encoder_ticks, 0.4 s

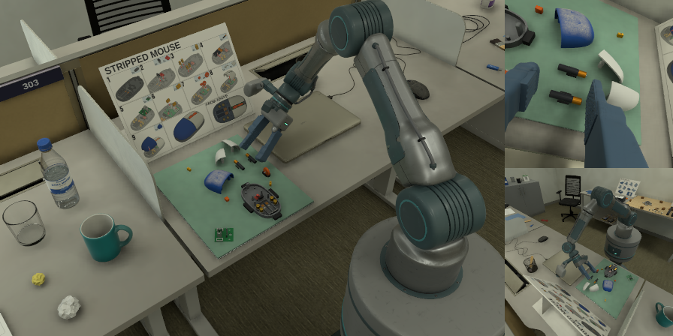R joints 14 51 92 57 65 35, 625 49 45, 4 77 -64, 100 1 7, 58. Torso joints 84. Base. Camera -283 645 981, 60 -41 -69, -58 -81 -3
2203,2633,3090,2693,2784,2450,58,84,0,0,2048

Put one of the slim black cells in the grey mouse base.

2203,2636,3090,2694,2783,2448,54,84,0,0,2048
